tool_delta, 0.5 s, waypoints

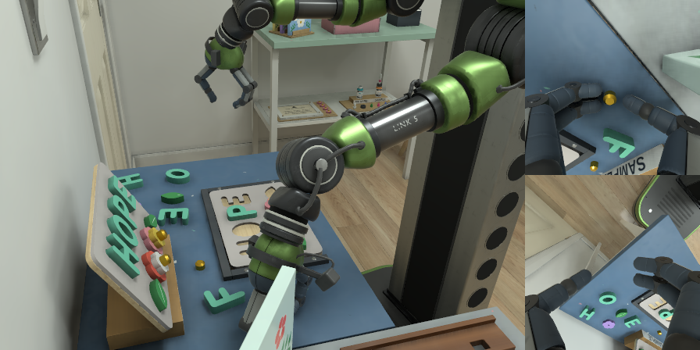R -85 387 1008, 0 100 0, 91 0 -41, 50, tips 0 -34 131, 12 33 132, -12 33 132. L 19 508 464, 0 100 0, -59 0 -81, 24, tips 0 21 129, 12 -21 131, -12 -21 131. Base. Camera 1268, 0 50 87, 100 0 0

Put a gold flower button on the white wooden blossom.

R500500500500500500501t500500499i500500500m500500500 L500499502500499500491t500496501i500505500m500505500 B500500500
